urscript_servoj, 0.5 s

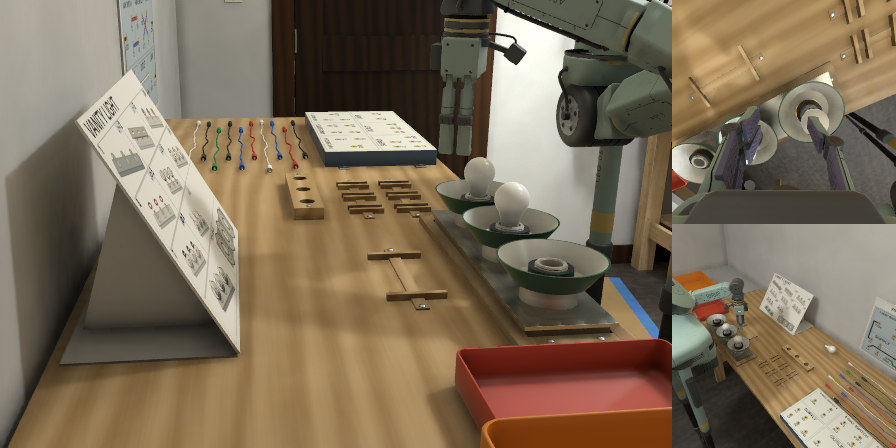R joints -86 105 57 122 58 109 169, 535 122 1024, 0 0 -100, -56 -83 0, 60. Torso joints 608. Base. Camera 995 1157 1253, -24 -92 -31, -97 25 1
servoj([-1.5008, 1.8257, 0.9870, 2.1247, 1.0161, 1.8971, 2.9418])
rq_move(127)
set_torso([0.608])
set_base([0.000, 0.000, 0.0000])

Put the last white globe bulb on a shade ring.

servoj([-1.5036, 1.8243, 0.9850, 2.1251, 1.0156, 1.8979, 2.9436])
set_base([0.019, -0.070, -0.0013])
